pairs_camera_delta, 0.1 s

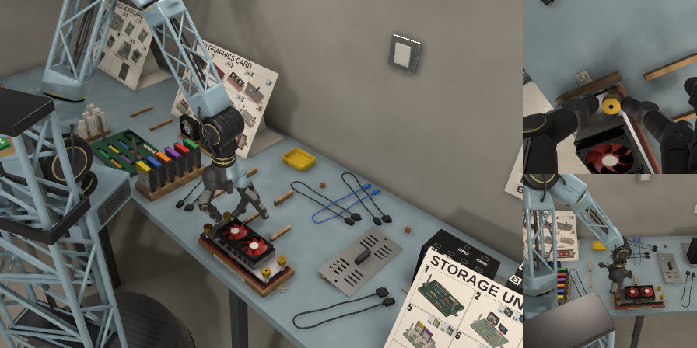R -94 107 1360, 0 79 61, 96 -17 23, 25, tips 0 -25 175, 30 96 176, 0 23 178, -30 100 175. Base. Camera 983, 0 -79 -61

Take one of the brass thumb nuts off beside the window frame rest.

position x=+0 y=+0 z=+0 rotation rx=-0.1 ry=+17.4 rz=+13.3 grip=+1 thumb thumb_x=+0 thumb_y=-1 thumb_z=+0 index index_x=+0 index_y=+24 index_z=-15 middle middle_x=+0 middle_y=+0 middle_z=+0 ring ring_x=+0 ring_y=+20 ring_z=-13
